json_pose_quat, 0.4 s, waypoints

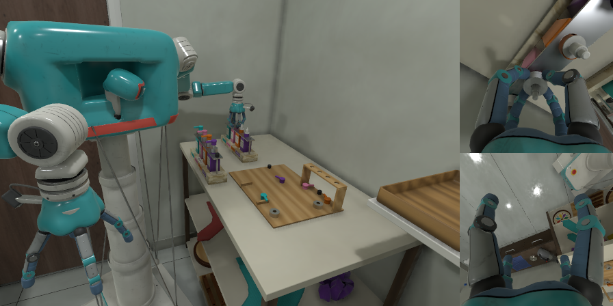R 485 -202 214, 0 0 -100, 0 100 0, 126, tips 0 -73 123, 72 0 123, 0 72 123, -72 0 123. L -103 682 139, -1 0 -100, 92 -40 -1, 29, tips 0 20 123, 22 0 123, 0 -22 123, -21 0 123. Base. Camera 867 -232 542, -68 62 -40, 66 75 4
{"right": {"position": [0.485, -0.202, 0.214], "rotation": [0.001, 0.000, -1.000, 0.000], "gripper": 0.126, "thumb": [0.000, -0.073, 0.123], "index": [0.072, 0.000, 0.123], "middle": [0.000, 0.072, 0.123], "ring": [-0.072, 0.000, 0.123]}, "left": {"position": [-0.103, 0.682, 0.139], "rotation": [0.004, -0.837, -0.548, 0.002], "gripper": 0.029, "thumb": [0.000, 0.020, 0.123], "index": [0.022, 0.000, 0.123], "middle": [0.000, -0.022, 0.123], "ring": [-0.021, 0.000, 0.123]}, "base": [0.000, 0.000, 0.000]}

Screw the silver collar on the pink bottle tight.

{"left": {"position": [-0.106, 0.680, 0.139], "rotation": [0.000, -0.992, -0.130, 0.003], "gripper": 0.014, "thumb": [0.000, 0.011, 0.119], "index": [0.006, 0.000, 0.117], "middle": [0.000, -0.008, 0.118], "ring": [-0.009, 0.000, 0.118]}}
